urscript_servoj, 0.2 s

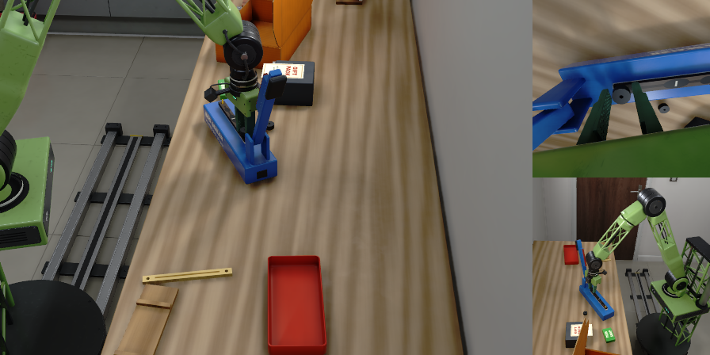R joints 4 25 121 -1 35 157, 688 -45 75, 0 0 -100, -34 94 0, 34. Torso joints 541. Base. Camera 502 -1469 1088, 13 77 -62, 98 -17 -2
servoj([0.0698, 0.4294, 2.1065, -0.0088, 0.6076, 2.7354])
rq_move(171)
set_torso([0.541])
set_base([0.000, 0.000, 0.0000])

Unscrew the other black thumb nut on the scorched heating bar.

servoj([0.0699, 0.4297, 2.1060, -0.0080, 0.6087, 2.9435])
set_base([0.000, 0.000, 0.0002])
